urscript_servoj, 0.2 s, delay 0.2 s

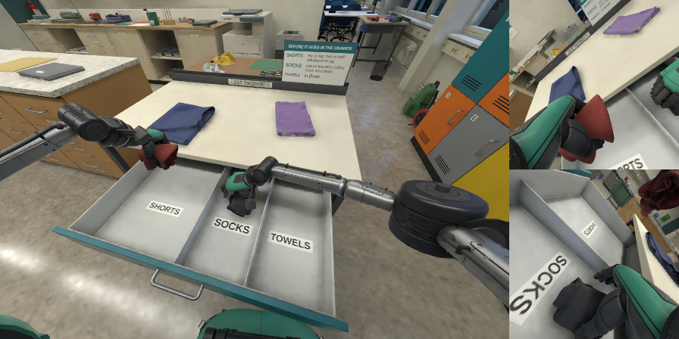R joints 77 12 -92 73 75 -39 -22, 527 114 692, 13 -3 -99, 18 98 -1, 96, tips 15 -10 123, 21 102 125, 4 104 126, -13 105 121, -28 101 104. L joints 39 75 -28 112 65 -61 23, 532 340 866, 0 0 -100, -99 14 0, 19, tips 16 -28 124, 21 -63 125, 4 -62 125, -13 -57 122, -27 -59 109. Torso joints 188. Base. Head 6 36. Camera 172 9 1232, 68 8 -73, 10 -100 -2
servoj([1.3376, 0.2173, -1.6102, 1.2684, 1.3012, -0.6824, -0.3906]) # right
rq_move(0) # right
set_thumb([0.015, -0.010, 0.123]) # right
set_index([0.021, 0.102, 0.125]) # right
set_middle([0.004, 0.104, 0.126]) # right
set_ring([-0.013, 0.105, 0.121]) # right
set_little([-0.028, 0.101, 0.104]) # right
servoj([0.6800, 1.3175, -0.4832, 1.9596, 1.1280, -1.0633, 0.4074]) # left
rq_move(203) # left
set_thumb([0.016, -0.028, 0.124]) # left
set_index([0.021, -0.063, 0.125]) # left
set_middle([0.004, -0.062, 0.125]) # left
set_ring([-0.013, -0.057, 0.122]) # left
set_little([-0.027, -0.059, 0.109]) # left
set_torso([0.188])
set_base([0.000, 0.000, 0.0000])
set_head([0.0989, 0.6203])

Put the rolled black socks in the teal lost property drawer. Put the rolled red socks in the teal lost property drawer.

servoj([1.3919, 0.2542, -1.5767, 1.3595, 1.3073, -0.7567, -0.3396]) # right
set_thumb([0.015, -0.010, 0.124]) # right
set_index([0.021, 0.104, 0.125]) # right
set_middle([0.004, 0.104, 0.125]) # right
set_ring([-0.013, 0.105, 0.122]) # right
set_little([-0.028, 0.103, 0.103]) # right
rq_move(207) # left
set_thumb([0.015, -0.029, 0.124]) # left
set_index([0.021, -0.061, 0.125]) # left
set_middle([0.004, -0.062, 0.124]) # left
set_ring([-0.013, -0.058, 0.122]) # left
set_little([-0.027, -0.060, 0.109]) # left
set_base([0.000, 0.000, 0.0002])
set_head([0.0968, 0.6209])
